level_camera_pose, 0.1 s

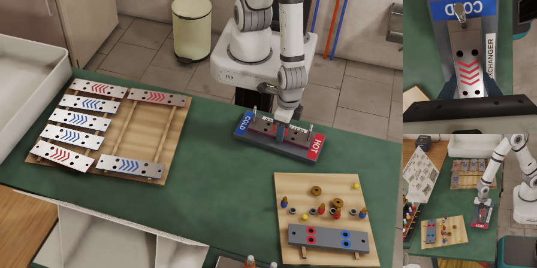R 255 1114 1040, 0 100 0, 43 0 90, 54. Base. Camera 1156, 0 74 68, 100 0 0
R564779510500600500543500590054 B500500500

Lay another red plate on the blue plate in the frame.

R564779510500600500543500590069
